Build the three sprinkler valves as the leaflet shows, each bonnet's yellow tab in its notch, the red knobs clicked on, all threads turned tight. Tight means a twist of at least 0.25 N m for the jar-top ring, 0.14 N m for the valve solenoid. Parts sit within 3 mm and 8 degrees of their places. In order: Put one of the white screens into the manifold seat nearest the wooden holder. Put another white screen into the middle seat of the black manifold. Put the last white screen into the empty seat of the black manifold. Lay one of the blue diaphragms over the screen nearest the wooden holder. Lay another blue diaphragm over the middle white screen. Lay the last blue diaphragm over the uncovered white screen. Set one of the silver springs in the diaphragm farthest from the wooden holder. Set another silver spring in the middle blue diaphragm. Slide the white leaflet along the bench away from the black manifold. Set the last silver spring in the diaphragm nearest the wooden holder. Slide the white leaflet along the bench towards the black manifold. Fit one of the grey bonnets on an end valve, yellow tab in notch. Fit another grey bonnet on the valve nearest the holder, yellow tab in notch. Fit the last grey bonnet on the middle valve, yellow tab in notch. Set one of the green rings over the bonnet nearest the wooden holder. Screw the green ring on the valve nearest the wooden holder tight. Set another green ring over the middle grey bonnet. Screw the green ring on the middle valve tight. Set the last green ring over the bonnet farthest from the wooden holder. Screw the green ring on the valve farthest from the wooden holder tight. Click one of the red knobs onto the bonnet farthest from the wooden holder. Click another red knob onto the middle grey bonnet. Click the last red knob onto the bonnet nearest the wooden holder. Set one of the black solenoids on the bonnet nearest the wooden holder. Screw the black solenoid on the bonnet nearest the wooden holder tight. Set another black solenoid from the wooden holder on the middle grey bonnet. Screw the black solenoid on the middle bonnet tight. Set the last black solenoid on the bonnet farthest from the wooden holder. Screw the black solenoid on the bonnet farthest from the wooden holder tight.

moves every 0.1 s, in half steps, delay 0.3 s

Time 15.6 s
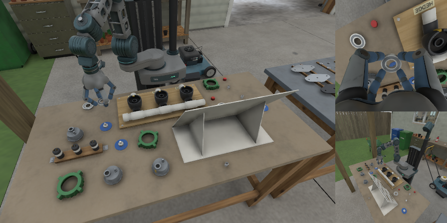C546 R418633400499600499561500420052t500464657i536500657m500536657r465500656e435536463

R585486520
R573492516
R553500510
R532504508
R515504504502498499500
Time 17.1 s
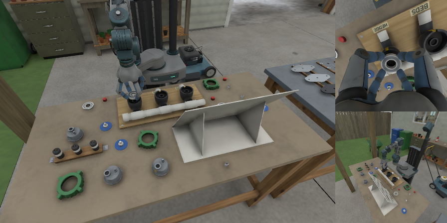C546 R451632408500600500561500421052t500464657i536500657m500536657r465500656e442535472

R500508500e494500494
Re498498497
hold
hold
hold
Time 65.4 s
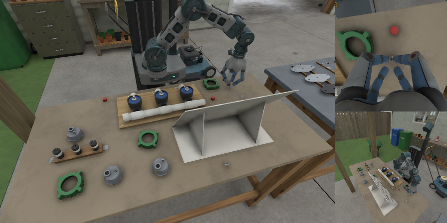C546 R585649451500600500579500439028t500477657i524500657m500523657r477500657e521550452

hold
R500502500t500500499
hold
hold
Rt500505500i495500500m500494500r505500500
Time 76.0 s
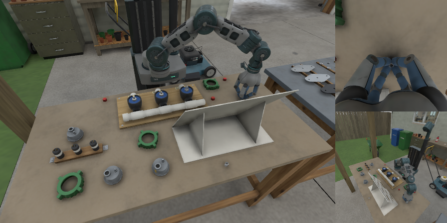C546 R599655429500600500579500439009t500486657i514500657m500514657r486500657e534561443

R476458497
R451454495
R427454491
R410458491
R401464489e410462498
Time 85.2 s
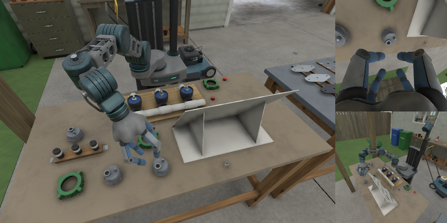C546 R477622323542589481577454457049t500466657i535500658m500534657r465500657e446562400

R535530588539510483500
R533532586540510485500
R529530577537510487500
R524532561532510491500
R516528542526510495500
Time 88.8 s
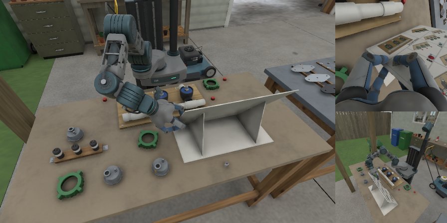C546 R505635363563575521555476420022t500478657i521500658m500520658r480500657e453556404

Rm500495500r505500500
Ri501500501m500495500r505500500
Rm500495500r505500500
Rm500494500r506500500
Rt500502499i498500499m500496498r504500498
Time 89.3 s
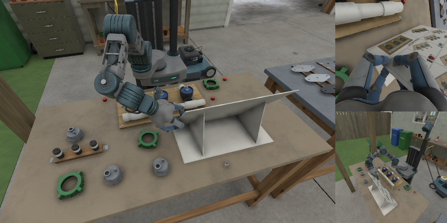C546 R505635363563575521555476420014t500479657i522500657m500513658r487500658e453556404

Rt500505497i491500496m500491494r509500494
Rt500505500i495500500m500495498r506500498
Rt500500501m500498499r502500499
Rt500499500i500500499m500494497r505500497
Rt500502498i495500497m500489494r511500494
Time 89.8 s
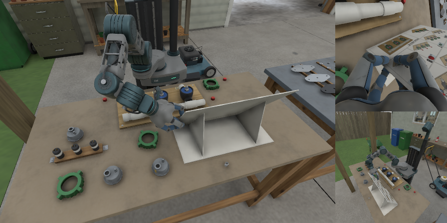C546 R505635363562575521555476420011t500481656i521500657m500510658r489500658e453556404

Rt500504497i493500495m500487492r513500492
Rm500487493r513500493
Rt500504498i493500497m500486493r513500493
Rr514500493
hold
Rt500504499i493500497m500485492
R506500501r515500492
R511500502m500485491
R521500506m500484491r515500491
R527500508t500504498i492500496r516500491
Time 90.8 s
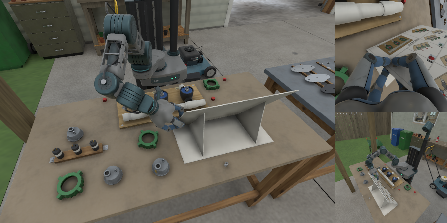C546 R505635363563575521555476420006t500484655i516500655m500510658r490500658e453556404

R534500508
R540500509
R548500511m500483490
R554500512500502500500r517500490
R558500514t500505498i492499496
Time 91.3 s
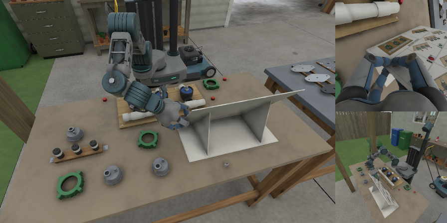C546 R512635365563575521555476420006t500484655i515500655m500510658r490500658e456555405

R558500514
R558500514i492499496
R558500514t500505497i492499496
R559500513i492499496e528498506
R558500514i492499496
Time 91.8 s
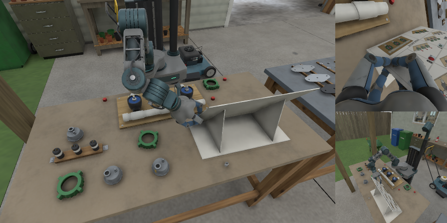C546 R526635368563575521555477419006t500485655i515500655m500510658r490500658e465552406

R557500513i492499496
R558500514i492499496
R560500515i492499496
R558500514
R558500514
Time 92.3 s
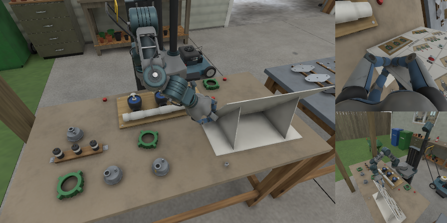C546 R542635372563575521555477420006t500485655i515500655m500510658r490500658e473551407

R555500514
R548500511
R543500510
R534500508
R529500507i492499496
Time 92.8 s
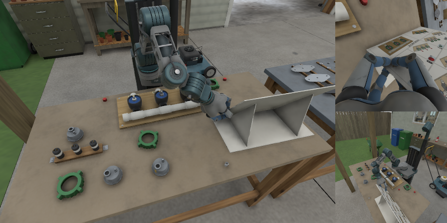C546 R557635376563575521555477419006t500485655i515500655m500510658r490500658e483551408

R522500504i492499496
R517500503i492499496
Ri492499496
Ri492499496
Ri492498496
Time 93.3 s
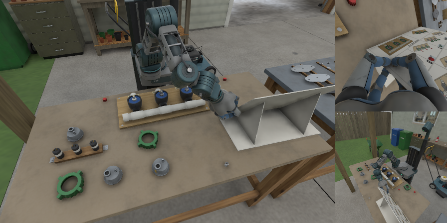C546 R565635378563575521555477419006t500485655i515500655m500510658r490500658e488552409

Ri492498496
Rt500503499i494499498m500487493r513500493
Rt500501500i498500499m500495498r504500498
Rt500499500i501500500m500501500r499500500
Rt500497500i503500500m500503500r497500500
R500500500t500495500i505500500m500505499r495500499
Rt500481501i519500501m500522499r479500499
Rt500483502i519500502m500520499
Rt500491502i511500502
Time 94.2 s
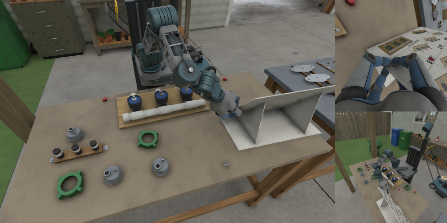C546 R566635378563575521555477419011t500483655i517500655m500513659r487500659e489552409

Ri502500501m500506499r494500499
hold
hold
hold
R492500498
R483500497
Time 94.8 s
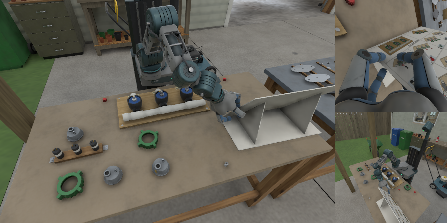C546 R566635378563575521555477420046t500467657i532500657m500533657r467500657e489552409

R472500494
R466500492
R463500491
R463500491
R471500493
R479500494
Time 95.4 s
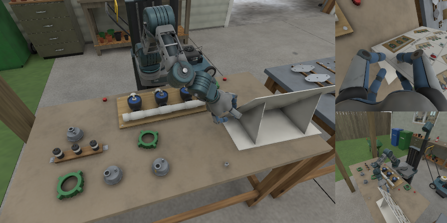C546 R560635377563575520554476420046t500468657i532500657m500533657r467500657e486551409

R489500498
hold
hold
hold
R500488500t500505500i496500500m500495500r504500500
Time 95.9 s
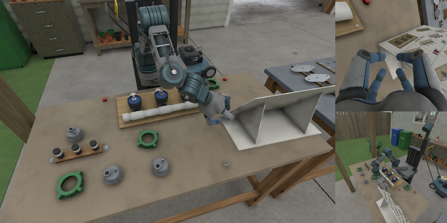C546 R553635375563575520554476419046t500468657i532500657m500533657r467500657e481551408

R498478497499500503500
R487478480492502517500t500505500i496500500m500495500r504500500
R475488459485502532500t500501500i499500500m500499500r500500501
R470500441482502541500t500504498i495500498m500495498r505500498
R469512429480502545500t500501500i498500500m500499500r503500500
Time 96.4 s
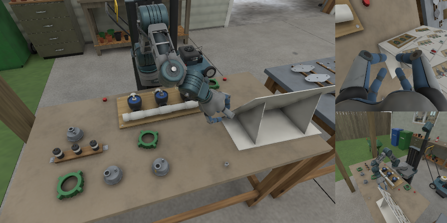C546 R553632374561577520555477420038t500472658i529500657m500529657r470500657e481550409

R477522422480502545500t500503499i496500499m500495499r505500499
R485524421480502542500t500505498i492500497m500491497r508500497
R497526420482502538500t500499501i501500501m500501501r499500501
R506524419485502532500
R516524420488502525500r496500502
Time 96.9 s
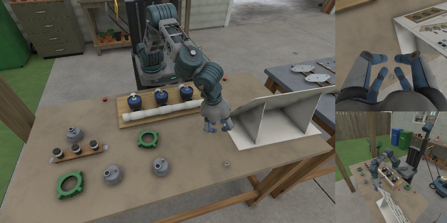C546 R545635356529596505561485422030t500475657i525500656m500525657r475500657e489550410

R524524421489502519500
R529522432492502513500
R530518444494502509500
R523512458
R517508474
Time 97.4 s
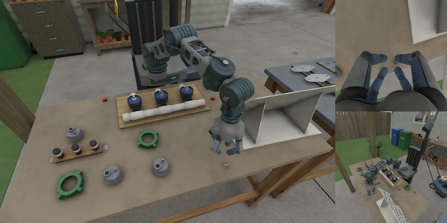C546 R547641335506600495563492423033t500474658i526500657m500526658r474500657e506564401

R507504488
hold
hold
R502500499
hold
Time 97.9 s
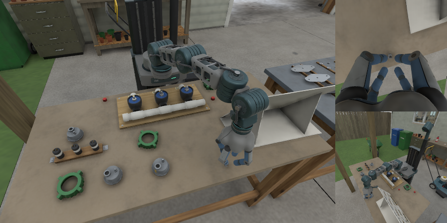C546 R551643327504600493562492422033t500474658i526500657m500526658r474500657e515580396

hold
R500518500t500501500m500499500
R500536500t500504498i495500498m500494498r505500498
R497546499t500502500i497500500m500497500r502500500
R497544499t500504499i495500498m500495498r505500498
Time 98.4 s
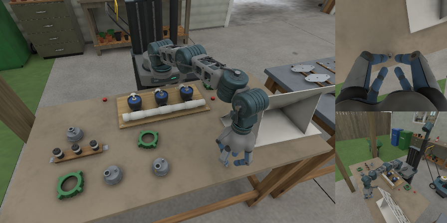C546 R552644327504600492562492422033t500474658i526500657m500526658r474500657e516580396

R498532501t500506497i491500496m500491496r509500496
R500520500t500500501i501500501m500501501r500500501
Rt500497501r497500502
hold
hold
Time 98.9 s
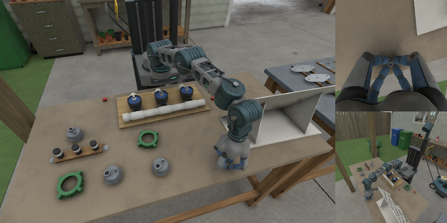C546 R551654327503600493562492422019t500480655i519500655m500518655r481500655e515582395

Rm500501500
Rt500504500i495500500m500495500r504500500
hold
Rt500504500i495500500m500495500r504500500
Rt500504500i495500500m500495500r504500500
Rt500504500i495500500m500495500r504500500
